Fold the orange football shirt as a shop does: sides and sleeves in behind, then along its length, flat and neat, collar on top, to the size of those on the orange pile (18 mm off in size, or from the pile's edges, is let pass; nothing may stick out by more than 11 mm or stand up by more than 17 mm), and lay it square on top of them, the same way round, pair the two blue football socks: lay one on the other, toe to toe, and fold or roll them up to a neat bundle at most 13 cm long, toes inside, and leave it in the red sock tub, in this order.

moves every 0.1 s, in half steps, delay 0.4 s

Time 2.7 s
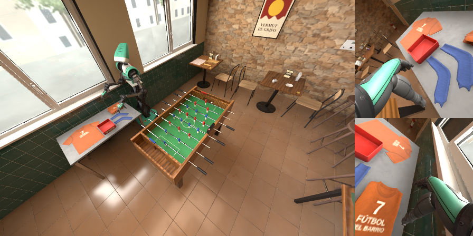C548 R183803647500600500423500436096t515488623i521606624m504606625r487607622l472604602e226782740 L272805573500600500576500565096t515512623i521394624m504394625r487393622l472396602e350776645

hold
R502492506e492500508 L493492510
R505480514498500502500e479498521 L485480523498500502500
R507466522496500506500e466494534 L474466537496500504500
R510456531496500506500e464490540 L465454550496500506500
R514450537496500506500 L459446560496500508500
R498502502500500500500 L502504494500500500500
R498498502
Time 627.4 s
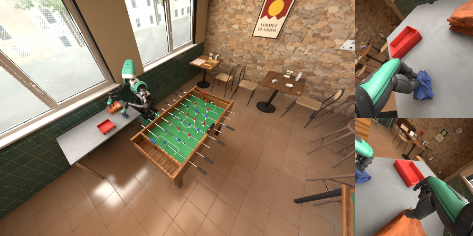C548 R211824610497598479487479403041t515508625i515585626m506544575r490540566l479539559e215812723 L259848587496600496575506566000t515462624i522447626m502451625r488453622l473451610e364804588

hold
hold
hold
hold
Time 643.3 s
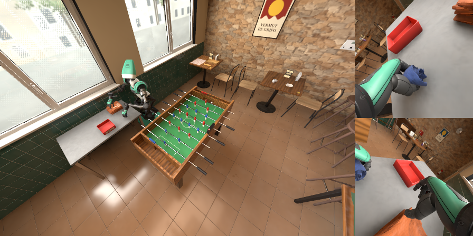C548 R211824610497598479487479403041t515508625i515585626m506544575r490540566l479539559e215812723 L260853587499600499569502572012t515468625i521441626m504441625r487447622l472445610e364807590

hold
L500498500
hold
hold
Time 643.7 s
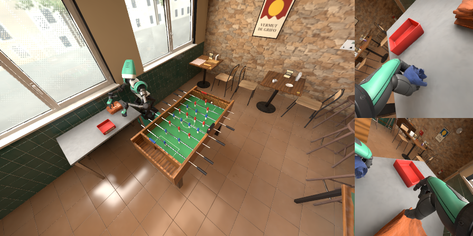C548 R211824610497598479487479403041t515508625i515585626m506544575r490540566l479539559e215812723 L260850587499600499569502572011t515468624i521442626m504441625r487447622l472446610e363806589

L496492496
L490484492
L487476487498500502500
L483474485
L481472483498500502500
L479472481
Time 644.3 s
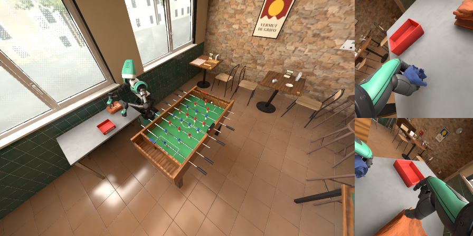C548 R211824610497598479487479403041t515508625i515585626m506544575r490540566l479539559e215812723 L259848586499600499569502572011t515468624i521442626m504441625r487447622l472446610e362806589

L477472479498500502500
L473472477496498502500
L469476472
L466478468498500502500
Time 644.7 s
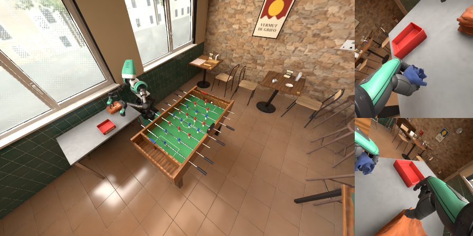C548 R211824610497598479487479403041t515508625i515585626m506544575r490540566l479539559e215812723 L256843582497600498569503572011t515468624i521442626m504441625r487447622l472446610e359806587

L464480466498500504500
L462480464498500504500
L458480462496500504500e462492492
L454482460
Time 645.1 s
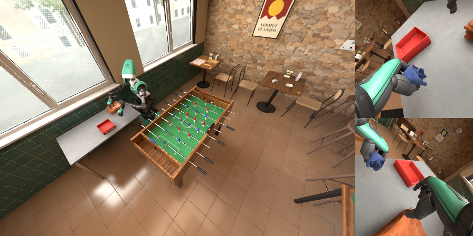C548 R211824610497598479487479403041t515508625i515585626m506544575r490540566l479539559e215812723 L250837577497600496569505572011t515468624i521442626m504441625r487447622l472446610e352806586

L454486458498500502500
L454488456498500504500
L452492456496500504500
L452496456496500504500
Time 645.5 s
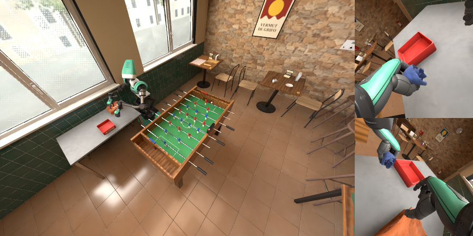C548 R211824610497598479487479403041t515508625i515585626m506544575r490540566l479539559e215812723 L241833569495600494569508572011t515468624i521442626m504441625r487447622l472446610e344805585

L452500456
L452500454498500504500
L450502453
L452502454
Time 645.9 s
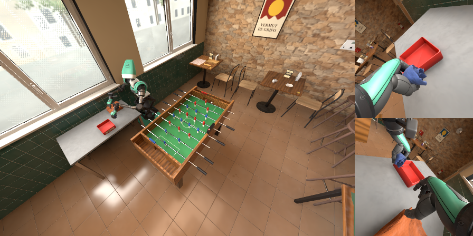C548 R211824610497598479487479403041t515508625i515585626m506544575r490540566l479539559e215812723 L231831559493600493569510572011t515468624i521442626m504441625r487447622l472446610e334804585

L454502454496498502500
L456504456496498504500
L460504460
L462506460498500502500
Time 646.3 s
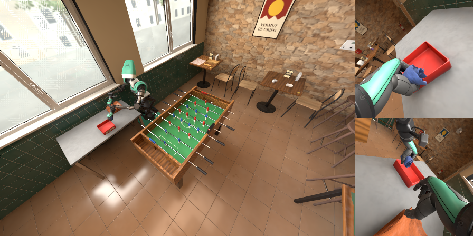C548 R211824610497598479487479403041t515508625i515585626m506544575r490540566l479539559e215812723 L220831550492599492569511572011t515468624i521442626m504441625r487447622l472446610e324802586

L464516462498500502500
L466526464
L470532468
L477534477
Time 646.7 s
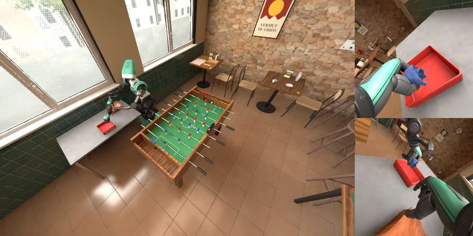C548 R211824610497598479487479403041t515508625i515585626m506544575r490540566l479539559e215812723 L212832541491599491568513572011t515468624i521442626m504441625r487447622l472446610e316799587

L487536485
L494536492
L498534496
L500534498
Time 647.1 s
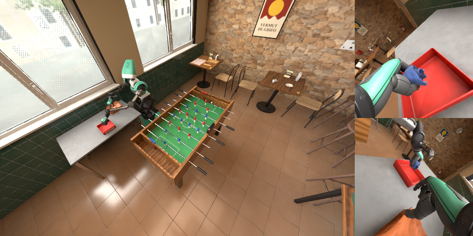C548 R211824610497598479487479403041t515508625i515585626m506544575r490540566l479539559e215812723 L204838533491599490569513571011t515468624i521442626m504441625r487447622l472446610e303793591

L500530500
L500524500
L500514500
hold
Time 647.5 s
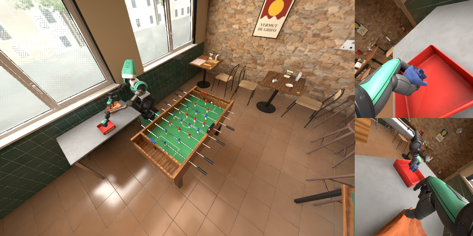C548 R211824610497598479487479403041t515508625i515585626m506544575r490540566l479539559e215812723 L203845532491599490569514571011t515468624i521442626m504441625r487447622l472446610e299792594

hold
hold
L502502500
L502506500
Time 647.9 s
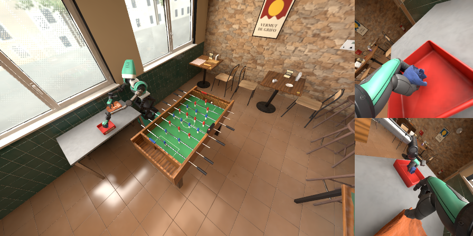C548 R211824610497598479487479403041t515508625i515585626m506544575r490540566l479539559e215812723 L203850532491599490569514571011t515468624i521442626m504441625r487447622l472446610e297792596

L500508500
L500508500
L500508500
L502510502
L502508502
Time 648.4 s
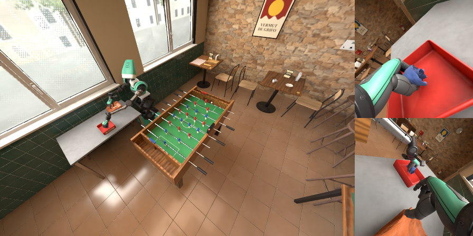C548 R211824610497598479487479403041t515508625i515585626m506544575r490540566l479539559e215812723 L203851532491599490569514571011t515468624i521442626m504441625r487447622l472446610e297792596

L502508502
L500508500500498502500
L500510500
L502510502
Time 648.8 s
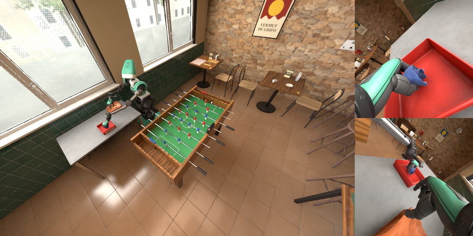C548 R211824610497598479487479403041t515508625i515585626m506544575r490540566l479539559e215812723 L203853532491599490569514571011t515468624i521442626m504441625r487447622l472446610e296793596

L502508502
L500498500
L500498498
hold
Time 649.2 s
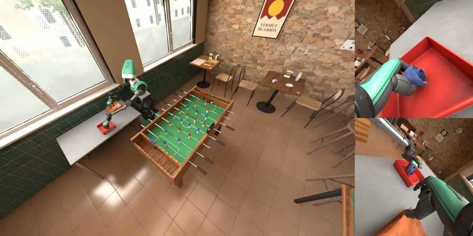C548 R211824610497598479487479403041t515508625i515585626m506544575r490540566l479539559e215812723 L203855532490599490568514572011t515468624i521442626m504441625r487447622l472446610e296793597

hold
hold
hold
hold
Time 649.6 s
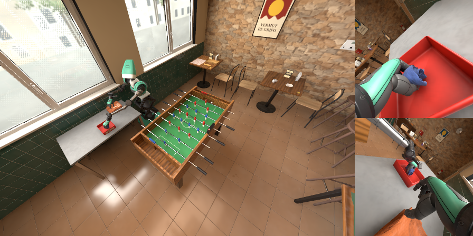C548 R211824610497598479487479403041t515508625i515585626m506544575r490540566l479539559e215812723 L203855532490599490568514572011t515467624i521441626m504441625r487447622l472446610e296793597

L500498500500500498500t500505501i500495501m499494502r499493501l498493502
Lt499521502i500478502m499478503r499474503l497474502
Lt500534500i500464500m500467501r500461500l499461497
Lt500533499i499468499r501468499
L502502500502500498500t501528496i499479497m500482498
Lt500519496i500492498m500490498r501489498l503493498
Lt500512497i500498499l502497499
